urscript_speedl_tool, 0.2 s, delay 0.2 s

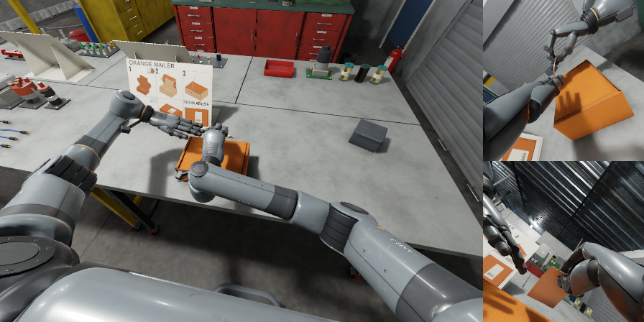R -86 464 483, 13 55 83, 9 -84 54, 0, tips 17 44 122, 24 56 124, 6 58 123, -13 54 120. L -247 537 534, 24 97 1, -97 24 -3, 26, tips 58 -103 74, 33 -143 96, 6 -149 107, -21 -141 101. Base. Camera 653, 0 78 62, 100 0 0

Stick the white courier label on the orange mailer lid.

speedl(in_tool([0.000, 0.000, 0.000, 0.00, 0.00, 0.00]), a=5) # right
rq_move(255) # right
set_thumb([0.000, 0.000, 0.000]) # right
set_index([0.000, 0.000, 0.000]) # right
set_middle([0.000, 0.000, 0.000]) # right
set_ring([0.000, 0.000, 0.000]) # right
speedl(in_tool([-0.001, -0.002, 0.004, -0.02, -0.03, 0.01]), a=5) # left
rq_move(183) # left
set_thumb([0.000, 0.000, 0.000]) # left
set_index([0.000, 0.000, 0.000]) # left
set_middle([0.000, 0.000, 0.000]) # left
set_ring([0.000, 0.000, 0.000]) # left
set_base([0.000, 0.000, 0.00])
